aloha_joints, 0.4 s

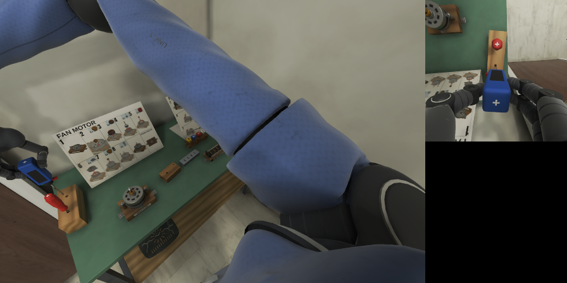R joints 113 -5 -114 77 -69 23 84, 814 225 277, 7 0 -100, 3 100 0, 35, tips 0 -29 176, 15 29 178, -15 29 178. Torso joints 756. Base. Camera 123 -52 757, 57 -45 -69, -62 -79 0
[1.964, -0.089, -1.986, 1.341, -1.211, 0.405, 1.469, 0.23, 0.000, -0.029, 0.176, 0.015, 0.029, 0.178, -0.015, 0.029, 0.178, 0.756, 0.000, 0.000, 0.000]

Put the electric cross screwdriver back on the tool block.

[1.956, -0.082, -1.987, 1.352, -1.206, 0.393, 1.473, 0.14, 0.000, 0.001, 0.164, 0.015, 0.003, 0.168, -0.015, 0.004, 0.169, 0.756, 0.000, 0.000, 0.000]
